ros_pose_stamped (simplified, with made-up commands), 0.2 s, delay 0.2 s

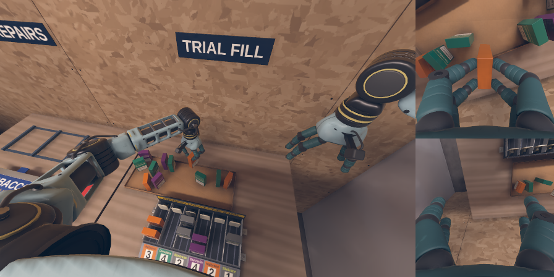R 441 -181 443, 0 0 -100, 0 100 0, 112, tips 19 -66 131, 19 66 131, -19 66 131, -19 -66 131. L 520 218 182, 1 0 -100, 32 95 0, 17, tips 19 17 130, 19 -17 130, -19 -17 130, -19 16 131. Base. Head 17 49. Camera 130 23 785, 63 20 -75, 30 -95 0
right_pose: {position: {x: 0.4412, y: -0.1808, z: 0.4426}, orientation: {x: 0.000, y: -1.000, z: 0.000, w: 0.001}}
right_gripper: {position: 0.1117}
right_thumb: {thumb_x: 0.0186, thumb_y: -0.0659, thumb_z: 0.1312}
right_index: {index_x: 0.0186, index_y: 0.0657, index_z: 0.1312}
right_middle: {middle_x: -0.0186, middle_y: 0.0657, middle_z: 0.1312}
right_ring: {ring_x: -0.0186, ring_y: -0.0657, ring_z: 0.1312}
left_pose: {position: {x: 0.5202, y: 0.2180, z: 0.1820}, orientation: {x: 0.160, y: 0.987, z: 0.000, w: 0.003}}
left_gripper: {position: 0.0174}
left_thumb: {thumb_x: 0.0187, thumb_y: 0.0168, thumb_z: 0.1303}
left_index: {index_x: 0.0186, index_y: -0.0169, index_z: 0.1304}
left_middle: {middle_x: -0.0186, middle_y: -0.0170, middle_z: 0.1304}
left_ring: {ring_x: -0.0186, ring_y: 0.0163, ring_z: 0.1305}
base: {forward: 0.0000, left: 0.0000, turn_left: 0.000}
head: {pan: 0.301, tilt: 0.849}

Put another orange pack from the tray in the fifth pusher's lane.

right_pose: {position: {x: 0.4412, y: -0.1807, z: 0.4427}, orientation: {x: 0.000, y: -1.000, z: 0.000, w: 0.001}}
left_pose: {position: {x: 0.4534, y: 0.1698, z: 0.2088}, orientation: {x: 0.297, y: 0.955, z: -0.012, w: -0.011}}
left_gripper: {position: 0.0026}
left_thumb: {thumb_x: 0.0187, thumb_y: 0.0119, thumb_z: 0.1285}
left_index: {index_x: 0.0186, index_y: -0.0084, index_z: 0.1274}
left_middle: {middle_x: -0.0186, middle_y: -0.0080, middle_z: 0.1276}
left_ring: {ring_x: -0.0186, ring_y: 0.0070, ring_z: 0.1268}
base: {forward: 0.0001, left: 0.0000, turn_left: 0.000}
